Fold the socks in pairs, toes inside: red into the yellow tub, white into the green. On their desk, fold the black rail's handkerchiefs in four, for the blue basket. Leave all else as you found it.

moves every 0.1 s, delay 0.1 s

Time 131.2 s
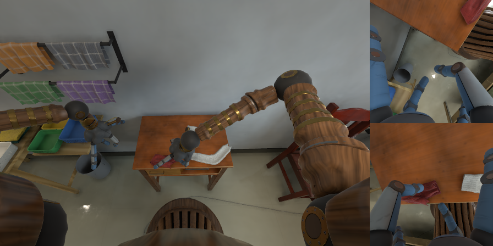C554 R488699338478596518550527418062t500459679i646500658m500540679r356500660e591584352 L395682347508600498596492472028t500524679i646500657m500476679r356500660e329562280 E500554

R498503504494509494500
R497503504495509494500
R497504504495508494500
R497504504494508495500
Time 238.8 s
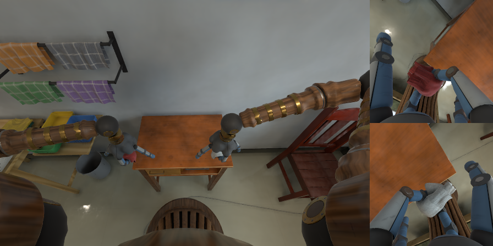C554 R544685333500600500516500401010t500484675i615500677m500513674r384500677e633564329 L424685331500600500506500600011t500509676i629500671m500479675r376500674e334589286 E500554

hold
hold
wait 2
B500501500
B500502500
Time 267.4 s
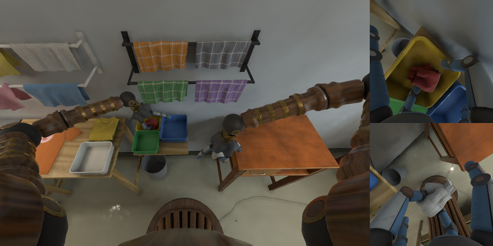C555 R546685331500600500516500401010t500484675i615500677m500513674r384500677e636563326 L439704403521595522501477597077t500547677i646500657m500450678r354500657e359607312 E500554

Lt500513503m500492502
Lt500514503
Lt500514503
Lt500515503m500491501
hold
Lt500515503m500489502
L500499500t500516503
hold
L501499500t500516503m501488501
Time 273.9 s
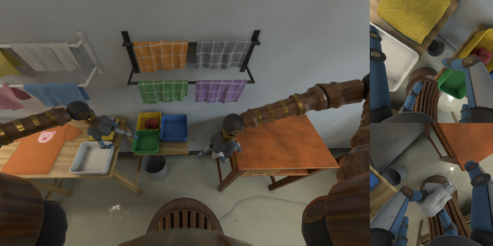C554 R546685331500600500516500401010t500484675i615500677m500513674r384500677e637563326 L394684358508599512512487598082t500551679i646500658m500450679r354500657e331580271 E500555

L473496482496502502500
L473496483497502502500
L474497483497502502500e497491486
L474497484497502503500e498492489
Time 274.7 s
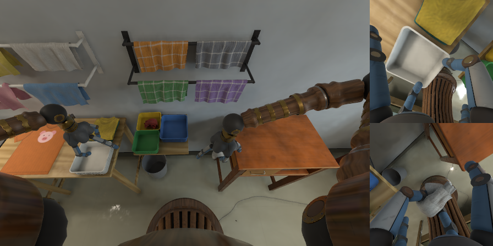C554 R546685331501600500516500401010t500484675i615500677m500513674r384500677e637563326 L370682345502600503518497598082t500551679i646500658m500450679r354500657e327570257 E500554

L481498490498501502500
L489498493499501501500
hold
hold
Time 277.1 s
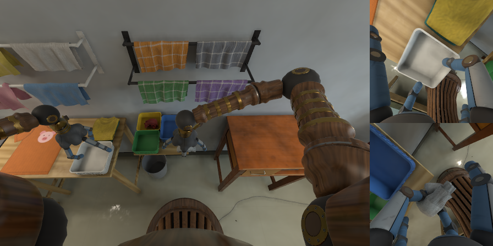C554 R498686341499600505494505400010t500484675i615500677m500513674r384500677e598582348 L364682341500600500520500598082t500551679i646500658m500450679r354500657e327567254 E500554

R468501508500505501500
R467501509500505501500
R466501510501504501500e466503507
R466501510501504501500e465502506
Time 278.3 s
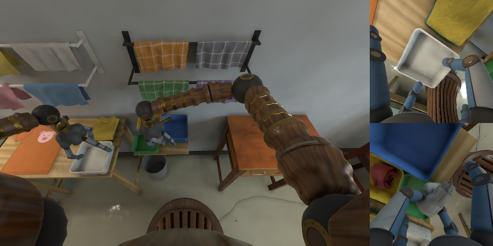C554 R455690357498600504474504403010t500484675i615500677m501513674r384500677e558591353 L364682341500600500520500598082t500551679i646500658m500450679r354500657e328567254 E500555

R477504511501504501500
R479504510501504501500
R481507510
R482512510
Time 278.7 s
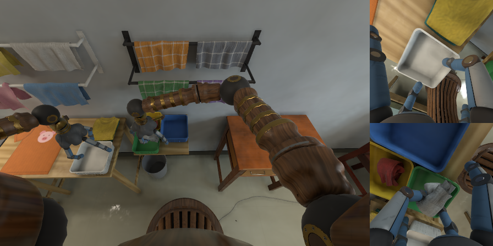C554 R444692362499600505468504405010t500484675i615500677m501513674r384500677e547592352 L364682341500600500520500598082t500551679i646500658m500450679r354500657e328566254 E500555

R487517508
R493520504501501501500
R498522501
R501521500e492510495
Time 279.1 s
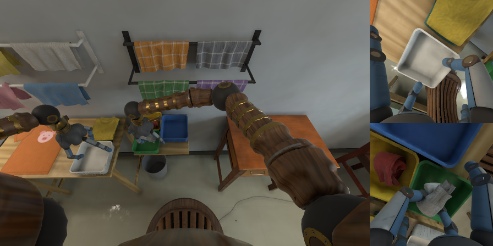C554 R439700365499600505468504405010t500484675i615500677m501513674r384500677e540597350 L364682341500600500520500598082t500551679i646500658m500450679r354500657e328566254 E500554

R501522499
R501521499
R501513498
R501503499500500500500
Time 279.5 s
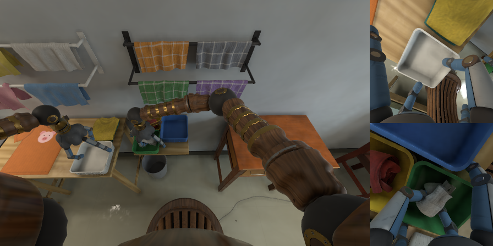C554 R439710365498600505468504405010t500484675i615500677m501513674r384500677e538602348 L364682341500600500520500598082t500551679i646500658m500450679r354500657e328567254 E500554

hold
hold
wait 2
R502498498
R503498498
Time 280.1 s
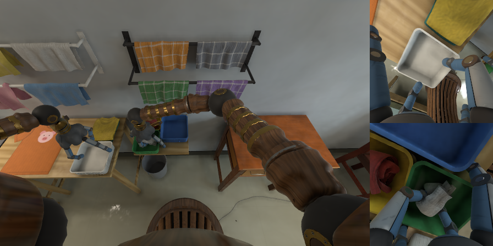C554 R439710365498600505468504405009t500484675i615500677m501513674r384500677e537602347 L364682341500600500520500598082t500551679i646500658m500450679r354500657e328567254 E500554

R503498498
hold
hold
hold
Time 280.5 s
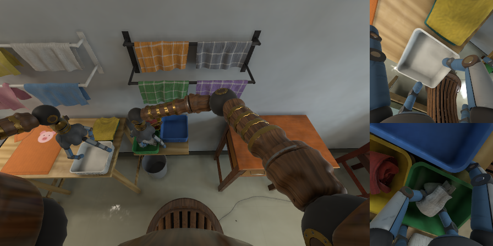C554 R440710365498600505468504405009t500484675i615500677m501513674r384500677e538602348 L364682341500600500520500598082t500551679i646500658m500450679r354500657e328567254 E500554

Rt500503499i501500499m499496498r499500499
Rt500491502i511500495m499509502r490500495
Rt500479503i517500491m499529505r483500491
Rt500467503i522500487m499533504r478500487
Rt500475502i519500487m500532503r482500488
Rt500480500i515500489m500524501r488500491
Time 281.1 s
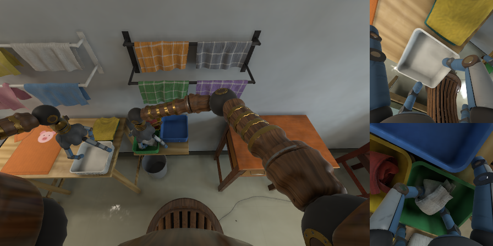C554 R440710365498600505468504405049t500465678i631500669m500533677r368500669e538602348 L364682341500600500520500598082t500551679i646500658m500450679r354500657e328567254 E500554

Rt500484500i509500493m501520501r493500494
Rt500482500m501521501r495500495
Rt500482501m502522501
Rt500482502m502523502r496500497
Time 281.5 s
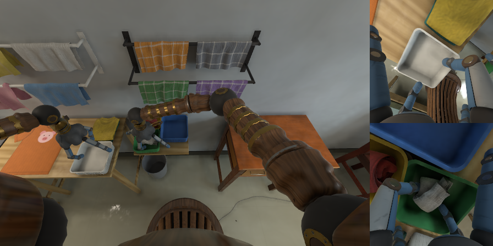C554 R440709365498600505467504406072t500453677i646500658m499544677r357500660e538602348 L364682341500600500520500598082t500551679i646500658m500450679r354500657e328567254 E500554

R501503499t500482503m503524502r497500497
Rt500483503m503525502r496500496
Rt500483503m503525502r498500498
Rt500483503m503526502r499500499
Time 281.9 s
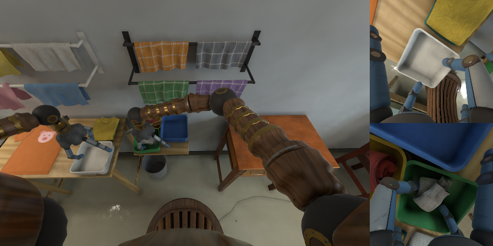C554 R440709365498600505467504406079t500449677i645500658m499547677r355500658e538602348 L364682342500600500520500598082t500551679i646500658m500450679r354500657e328567254 E500554

Rt500482503m503527502
Rm504528502
Rm504528501
Rt500482503m504528501
Rm504529500
Rt500481502
Rm505529500
Rm505529500
Rm505530500
Rt500480502
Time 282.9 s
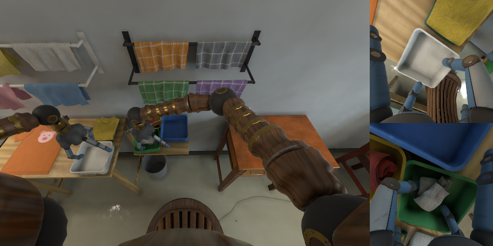C554 R440708365498600506467505406085t500448679i645500658m500552679r354500657e538602348 L364682342500600500520500598082t500551679i646500658m500450679r354500657e328567254 E500554

Rm504530500
Rt500480501
Rt500480501m504531499
Rt500479501
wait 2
Rt500493500m501508499
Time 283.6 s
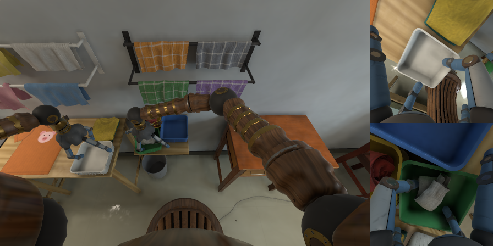C554 R439709365499600506466505406099t500444679i645500658m500562679r354500657e538602348 L364682342500600500520500598082t500551679i646500658m500450679r354500657e328567254 E500554

Rt500504499i498500501m500491498r504500504
Rt500510498i494500505m500482497r508500506
Rt500511498i491500507m500481497
Rt500509498i492500506m500486498r508500506
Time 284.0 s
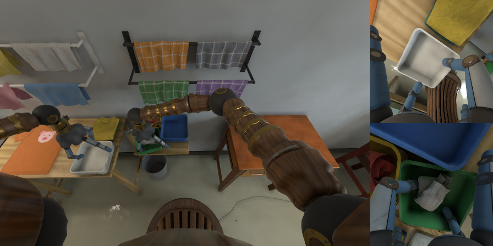C554 R440709365499600506467505406090t500448678i640500662m500557677r357500660e538602348 L364682342500600500520500598082t500551679i646500658m500450679r354500657e328567254 E500555

Rt500507499i494500504m500491499r508500506
Rt500492502i510500492m500508503r493500494
Ri514500489r490500492
Ri514500489m500510503
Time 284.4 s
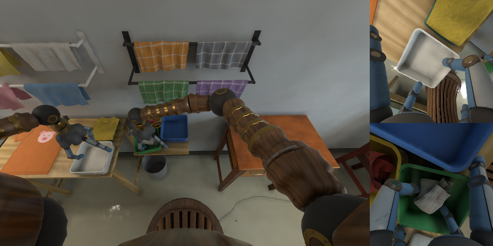C554 R440710365499600505468504406069t500456677i629500671m500544676r365500666e538602348 L364682341500600500520500598082t500551679i646500658m500450679r354500657e328567254 E500554

Ri506500495m500509502r495500496
Rt500497501i505500496m500509502
Ri505500496m500509502
R501499499t500497501m500509502
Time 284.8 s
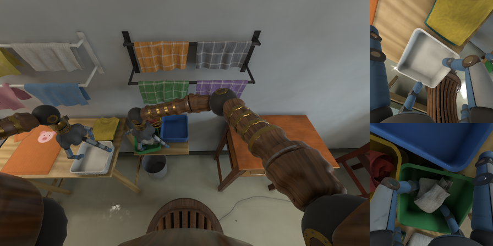C554 R440709365498600505468504405083t500448678i639500663m500550678r355500658e538602348 L364682341500600500520500598082t500551679i646500658m500450679r354500657e328567254 E500554

R501497499i504500496
R501494499i503500497m500507502
R501492499m500504501
R501490499t500501500m500498500
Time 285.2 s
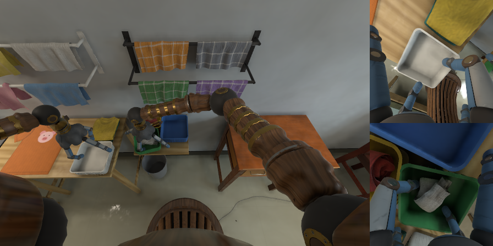C554 R440708365498600505468504405094t500445679i644500659m500558680r355500658e539602348 L364682341500600500520500598082t500551679i646500658m500450679r354500657e328567254 E500555

R500490498m500495499
R500490498m500495499
R501490498e497493502
R501489498
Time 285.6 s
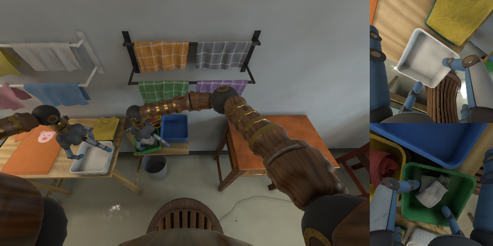C554 R440704364498600505468504405090t500446679i646500657m500556679r355500658e539600349 L364682341500600500520500598082t500551679i646500658m500450679r354500657e328567254 E500554

R501489498
R501489497
R501489498
R501490498
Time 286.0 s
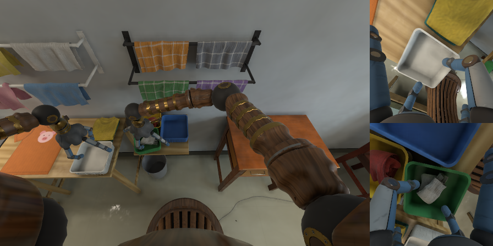C554 R440700364498600505468504405089t500446679i646500657m500555679r355500658e540597350 L364682341500600500520500598082t500551679i646500658m500450679r354500657e328567254 E500554

R501490497
R501490497
R501491497
R501492497
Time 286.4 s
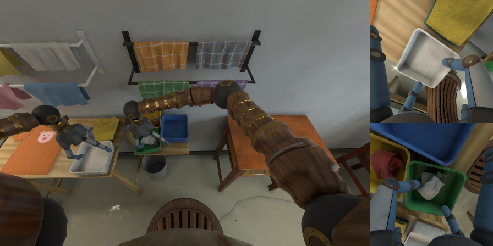C554 R440696363498600505468504405089t500446679i646500657m500555679r355500658e541595351 L364682341500600500520500598082t500551679i646500658m500450679r354500657e328567254 E500554

R501492497
R501494497
R501497498
hold
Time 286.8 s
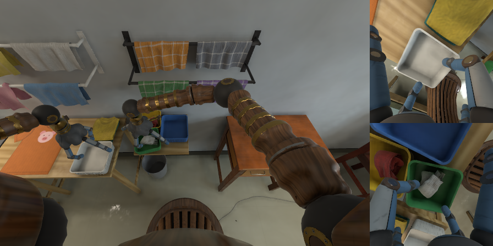C554 R440693362498600505468504405089t500446679i646500657m500555679r355500658e541594351 L364682341500600500520500598082t500551679i646500658m500450679r354500657e328567254 E500554

hold
R511496495500499500500
R520492491500497500500e517492505
R526491489500497500500
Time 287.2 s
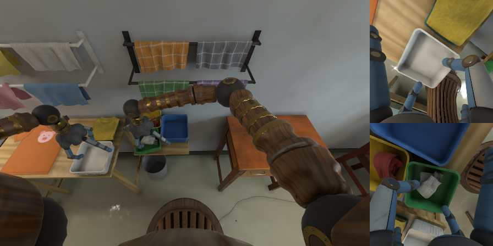C554 R443692361498600505469504405089t500446679i646500657m500555679r355500658e543593351 L364682341500600500520500598082t500551679i646500658m500450679r354500657e328567254 E500554

R527490488500497500500
R529491488500497500500
R530490488500496499500
R531490488500496499500e526493502
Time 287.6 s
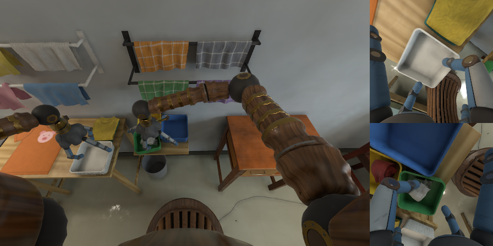C554 R454688356498600506473505404089t500446679i646500657m500555679r355500658e555590354 L364682341500600500520500598082t500551679i646500658m500450679r354500657e328566254 E500554

R533490488499496499500e528490502
R535490489499496499500e530490501
R536490489499497499500e531493499
R536489490499497499500e532492498
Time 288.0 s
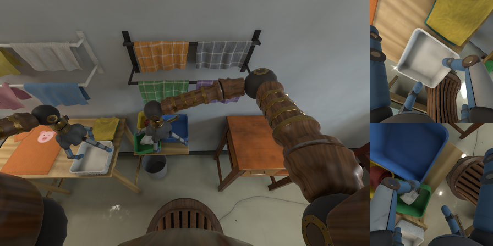C554 R468684351498600506480505402089t500446679i646500657m500555679r355500658e569586354 L364682341500600500520500598082t500551679i646500658m500450679r354500657e328567254 E500555

R536490490499496499500e532492497
R537491490498496499500e533491496
R537491490498497499500e533490495
R537490490499497499500e532489494
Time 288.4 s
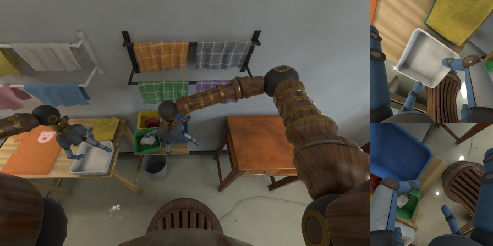C554 R484680347498600504485504401089t500446679i646500657m500555679r355500658e584582353 L364682341500600500520500598082t500551679i646500658m500450679r354500657e328567254 E500554

R536490491499496499500e530488493
R536491492498497499500
R535492492498497499500
R534492493499497499500
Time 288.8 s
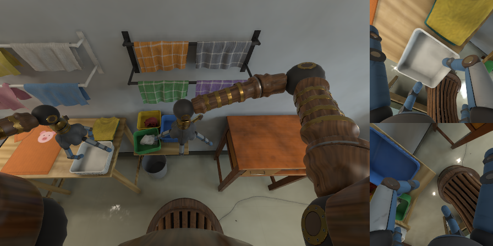C554 R500675343499600502490502401089t500446679i646500657m500555679r355500658e599577349 L364682341500600500520500598082t500551679i646500658m500450679r354500657e327567254 E500554

R533492494499497499500
R531493494499497499500
R530494495499497499500e525489488
R528494495499498499500e522487489
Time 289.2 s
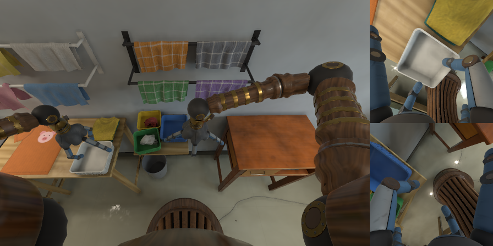C554 R513672341499600501495501400089t500446679i646500657m500555679r355500658e612573343 L364682341500600500520500598082t500551679i646500658m500450679r354500657e327567254 E500555

R525495496499498499500
R515497497
hold
R500500499500500500500
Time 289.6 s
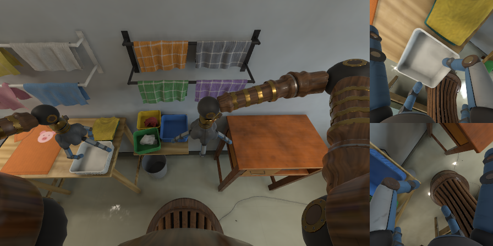C554 R521670340500600500497500400089t500446679i646500657m500555679r355500658e621568339 L364681342500600500520500598082t500551679i646500658m500450679r354500657e327567254 E500555

R500500499
R501499499t500504500m500497500 L503497499t500497500m500503500
R501493499500501500500t500509500m500491500 L510490499t500491500m500508500
R499487499501502500500t500513500m500487500 L518482499t500488500m500512500
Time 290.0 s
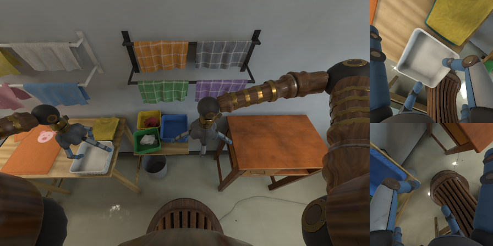C554 R521670340500600500497500400085t500448679i646500657m500553679r355500658e621568338 L364681341500600500520500598079t500549679i646500658m500451679r354500657e327566254 E500554

R498485499501502500500t500513500m500487500 L522478499501501501500t500488500m500512500
R498484499501502500500t500513500m500487500 L523477499t500489500m500512500
R498483501501502500500t500506500m500489500 L523476500501501500500t500497499m500504499r501500501
R497481501501502500500t500506499m500494499 L524475501t500498500m500502500r500500501
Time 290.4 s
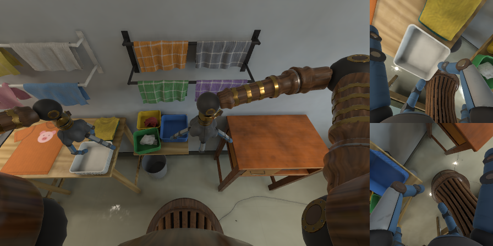C554 R520663340500600502494502400054t500465679i646500657m500538679r355500658e620565339 L373672342499600502521499598050t500535679i646500658m500465679r354500657e327561256 E500555

R497481501500502500500t500503499 L525474500500501499500t500499500m500501500
R497480502501502501500t500506498i497500502m500494497r502500502 L526473501500502500500t500495499i499500501m500506498r502500502
R497479502501503500500t500501499i500500501m500498499r499500500e496486502 L527472502501502500500t500498500i500500499m500502500r501500500
R497477502501503500500t500503499i497500502m500494498r503500502e495484502 L528471502t500498499i500500499m500503499r499500499e502490513
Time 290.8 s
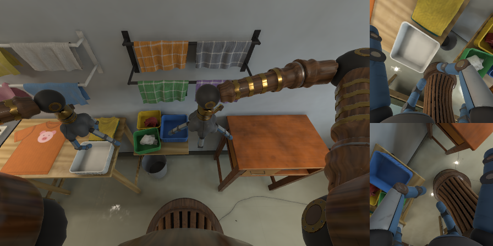C554 R518655341500600503491503400042t500470678i644500659m500531678r355500658e620561339 L384661342499600503523497597044t500532678i645500658m500468678r356500659e328555259 E500555

R495477502501502500500t500505498i494500505m500491497r507500506e496486502 L528471502501501499500t500496498i498500501m500505498r501500500
R495477502501502500500t500507497i492500506m500489496r510500508e495487502 L529471503t500499500i503500497m500501500r497500497
R495475504501503500500t500505498i492500506m500493497r507500506e497485501 L529469503501501500500t500498500i504500497m500503499r498500498
R495474505501503500500t500494503i506500495m500508504r489500491 L529469504501501500500t500496499i501500499m500506498r501500500
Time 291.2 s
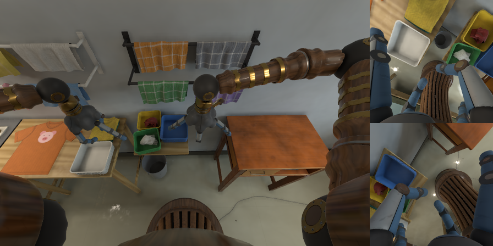C554 R516645343500600504487504401027t500475675i638500663m500522674r366500667e618555340 L396648344500600504524496597039t500530678i640500663m500471677r360500662e329551265 E500554

R495473504501503500500i507500495r487500489 L530469504t500502501i505500496m500498502r495500496
R495472504501503501500i507500495 L529468505501501500500i504500496m500496502r492500493
R495473505501502501500i504500497 L529469504501502500500
R494473506501502500500e493483501 L529468504501502500500i502500498r495500496
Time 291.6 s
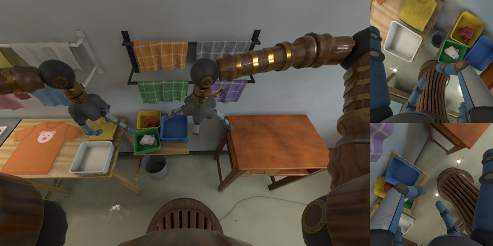C554 R513633345500600506482506402042t500469679i644500659m500531679r355500658e616547340 L409634346499600506526494596041t500531678i645500659m500470678r356500660e333542273 E500554

R493471506503503500500e491480501 L530467505503501500500
R493469506505503500500e494478499 L530466506505501500500
R493465506506503501500 L532464507506502500500
R493462508507503501500 L533461508506502500500
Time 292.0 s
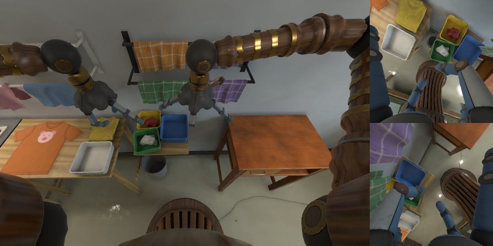C555 R510620349500599511478511403043t500469679i646500657m500531679r354500657e614539339 L421620349499599512528489595043t500532679i646500657m500469679r354500658e337533281 E500554

R492461510507503501500 L534460510507502500500
R492461511507503501500e492475496 L533461511507502500500e511499525
R491462512507503501500e492482498 L530463512507501500500e511504527
R491465513507503501500e492500504 L528466513507501500500e514495525
